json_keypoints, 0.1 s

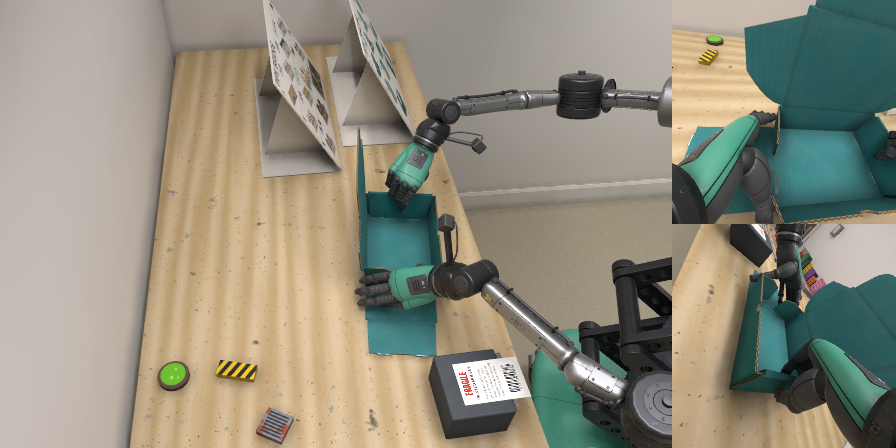R 665 -51 45, 23 10 -97, 21 97 14, 4, tips 11 30 124, 17 53 124, 6 45 59, -10 43 57, -22 41 52. L 632 137 45, 11 -70 -70, -90 -38 23, 96, tips -29 21 104, 22 -130 111, 4 -145 109, -18 -145 97, -28 -104 102. Base. Camera 607 917 1001, 14 -67 -73, -97 -23 2
{"right": {"points": [638.0, -62.5, 160.8, 663.0, -62.5, 42.8, 667.9, -39.6, 46.2], "thumb": [11.2, 30.3, 124.2], "index": [16.7, 53.2, 123.5], "middle": [6.5, 44.9, 59.2], "ring": [-9.9, 42.9, 56.8], "little": [-21.6, 41.4, 51.5]}, "left": {"points": [618.7, 221.2, 129.1, 580.2, 115.3, 57.9, 684.4, 158.9, 31.2], "thumb": [-29.1, 20.7, 103.8], "index": [22.4, -129.8, 110.7], "middle": [3.9, -144.9, 109.1], "ring": [-17.8, -144.8, 97.3], "little": [-28.0, -104.4, 102.2]}, "base": [0.0, 0.0, 0.000]}

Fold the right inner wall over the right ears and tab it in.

{"right": {"points": [640.1, -62.6, 143.1, 663.0, -61.5, 24.9, 667.2, -42.1, 27.6], "thumb": [15.9, 37.5, 122.9], "index": [16.8, 51.8, 123.1], "middle": [6.3, 44.4, 64.6], "ring": [-9.9, 42.9, 56.7], "little": [-21.9, 41.3, 51.8]}, "left": {"points": [621.6, 220.4, 127.1, 582.5, 114.7, 56.0, 686.7, 157.9, 29.1], "thumb": [-23.1, 22.7, 106.8], "index": [25.4, -134.8, 105.7], "middle": [3.9, -147.8, 107.2], "ring": [-17.9, -145.0, 97.1], "little": [-28.4, -104.1, 102.5]}, "base": [0.1, 0.1, 0.000]}
